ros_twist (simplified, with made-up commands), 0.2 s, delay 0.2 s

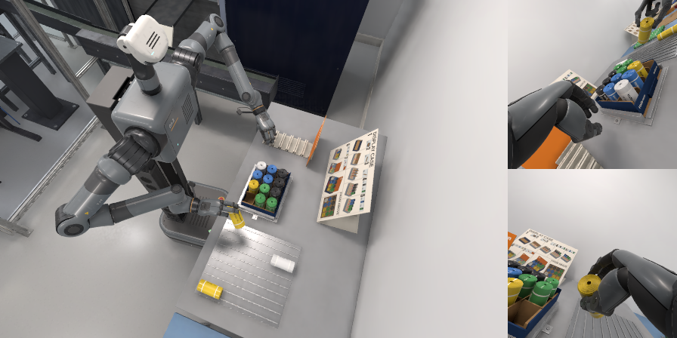R 359 -184 177, 70 24 -67, 71 -10 70, 40, tips 17 19 124, 26 75 124, 6 76 124, -14 42 56. L 414 227 128, 30 -29 -91, -65 63 -42, 20, tips 17 -29 123, 25 -65 124, 6 -65 124, -13 -40 66. Base. Camera 535 -560 1275, -11 47 -88, 97 26 2

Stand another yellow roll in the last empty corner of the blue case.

right_twist: {linear: {x: 0.023, y: 0.089, z: 0.010}, angular: {x: 0.60, y: 0.20, z: -0.33}}
right_gripper: {position: 0.025}
right_thumb: {thumb_x: 0.000, thumb_y: 0.000, thumb_z: 0.000}
right_index: {index_x: 0.000, index_y: 0.000, index_z: 0.000}
right_middle: {middle_x: 0.000, middle_y: 0.000, middle_z: 0.000}
right_ring: {ring_x: 0.000, ring_y: 0.000, ring_z: 0.000}
left_twist: {linear: {x: 0.000, y: 0.000, z: 0.000}, angular: {x: 0.00, y: 0.00, z: 0.00}}
left_gripper: {position: 0.020}
left_thumb: {thumb_x: 0.000, thumb_y: 0.000, thumb_z: 0.000}
left_index: {index_x: 0.000, index_y: 0.000, index_z: 0.000}
left_middle: {middle_x: 0.000, middle_y: 0.000, middle_z: 0.000}
left_ring: {ring_x: 0.000, ring_y: 0.000, ring_z: 0.000}
cmd_vel: {linear: {x: 0.000, y: 0.000}, angular: {z: 0.00}}
